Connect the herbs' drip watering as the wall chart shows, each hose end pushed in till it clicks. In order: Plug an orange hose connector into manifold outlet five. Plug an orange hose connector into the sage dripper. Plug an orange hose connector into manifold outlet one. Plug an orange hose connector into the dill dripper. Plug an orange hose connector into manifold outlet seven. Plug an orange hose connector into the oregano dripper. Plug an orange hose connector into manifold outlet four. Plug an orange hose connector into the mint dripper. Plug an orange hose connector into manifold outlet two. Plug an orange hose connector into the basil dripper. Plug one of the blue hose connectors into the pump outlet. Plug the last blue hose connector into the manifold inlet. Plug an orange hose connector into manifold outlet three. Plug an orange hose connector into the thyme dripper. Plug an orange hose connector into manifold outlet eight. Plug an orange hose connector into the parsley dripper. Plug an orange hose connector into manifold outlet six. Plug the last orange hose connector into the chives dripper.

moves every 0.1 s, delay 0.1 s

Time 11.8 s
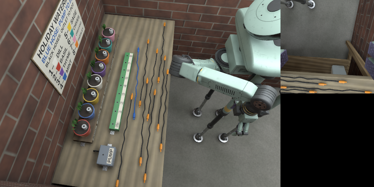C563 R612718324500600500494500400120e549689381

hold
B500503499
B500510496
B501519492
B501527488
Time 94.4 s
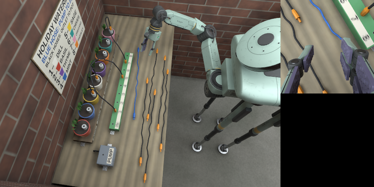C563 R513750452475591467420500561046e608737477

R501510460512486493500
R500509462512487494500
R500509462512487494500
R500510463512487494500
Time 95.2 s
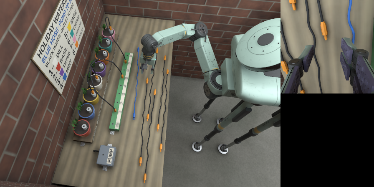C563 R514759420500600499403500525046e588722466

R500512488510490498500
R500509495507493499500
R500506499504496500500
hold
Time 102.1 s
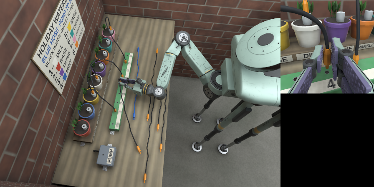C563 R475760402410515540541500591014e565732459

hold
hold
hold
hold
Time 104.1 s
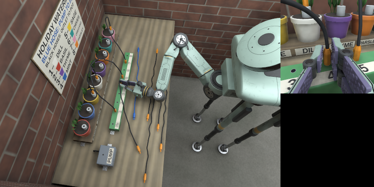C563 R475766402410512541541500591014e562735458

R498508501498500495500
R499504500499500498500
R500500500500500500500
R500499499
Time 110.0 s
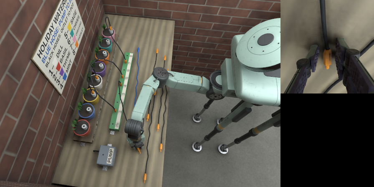C563 R498778309505599487592500539028e529740397

hold
hold
hold
hold
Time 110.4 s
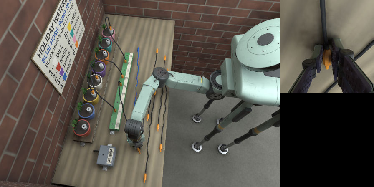C563 R498778309505599487592500539014e529740397

hold
hold
hold
hold
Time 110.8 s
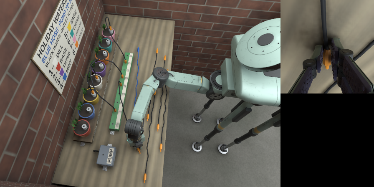C563 R498778309505599487592500539013e529740397

R500492500501497500500
R500482500503493501500
R500469501505489503500
R498461503507486504500
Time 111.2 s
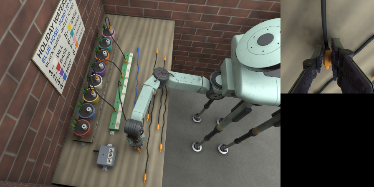C563 R498773309505599490589500545013e530738395

R496459505509485506500
R493461508510485507500
R489464512511486509500
R486468514511487510500
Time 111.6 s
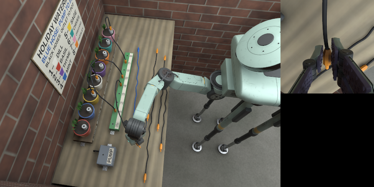C563 R495754312495600506575500566013e535724385

R484473517511489511500
R481475520511490512500
R479478522511490513500
R477480524511491513500
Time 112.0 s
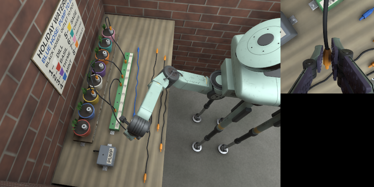C563 R487743320477595519564500577013e539716385

R476483524511492514500
R475485523511492515500
R475487521510493515500
R474489520510494516500e502496515
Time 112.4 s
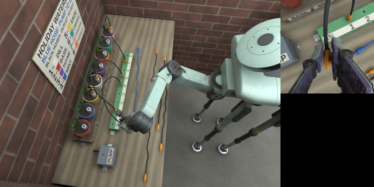C563 R478737329458586528555500583013e541712389

R472491520510494516500e500500516
R472493519509495516500e497505516
R471495517509496517500e493513516
R470497516509496517500e489519515
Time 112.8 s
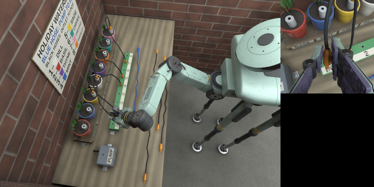C563 R466733338437569535549500587013e541712395

R468500516509496517500e488523515
R467501515508496517500e491519514
R466503515508497518500e495513513
R465504515508497518500
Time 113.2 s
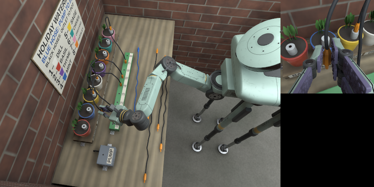C563 R450733345419543539544500590013e537721402

R464507516508497517500
R464509515507498515500
R470510513505499511500
R480508509503499506500
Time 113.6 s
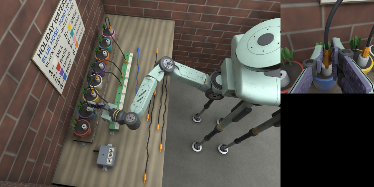C563 R437736351411522541542500591013e535724405

R490504505501499503500
hold
hold
hold
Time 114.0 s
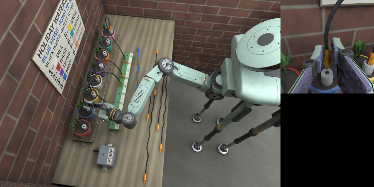C563 R433738352410518540541500591013e535727406

R500504500501500499500
R500507500
R500507500501500499500
R500506500
R501507500
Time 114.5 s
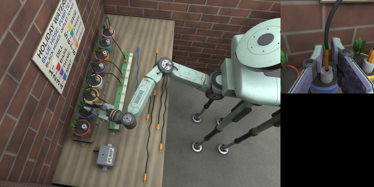C563 R433740353410518540541498591013e534727406

R501509500
R500511500
R500513500
R500512500
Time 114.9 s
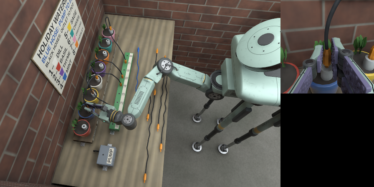C563 R433743352410518540540498591013e534729406

R499513501499500497500
R498513501499500495500
R498508501499500495500
R499504501499500497500
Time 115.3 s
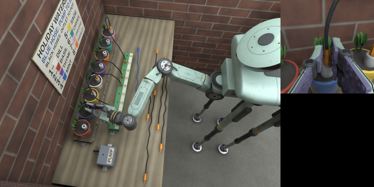C563 R433744352410518540540498592013e534730406

R500500500500500500500
R500499500
hold
hold
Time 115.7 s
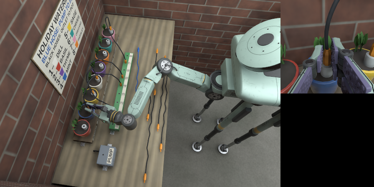C563 R433744352410519540540498592014e534729406

hold
R500499500500500501514
hold
hold
hold
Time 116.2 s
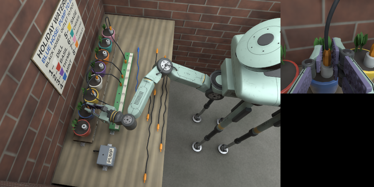C563 R433744352410518540540499592022e534729406

hold
hold
R502500500
R510499496500500499500
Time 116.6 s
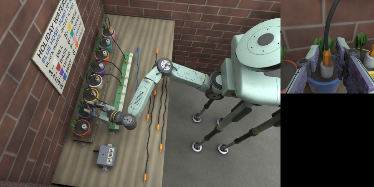C563 R434744352410518540540498592028e534729406

R520498491
R533497484500499499500
R544497480500498498500
R549497478499497498500
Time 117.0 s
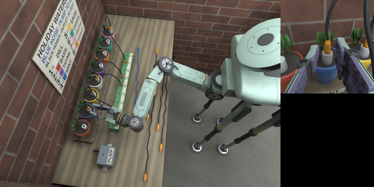C563 R444743348410520539539498592028e535727407

R551496477499497497500e506487499
R551495477498495495500e506486499
R551495477498493493500
R546495479497490490500
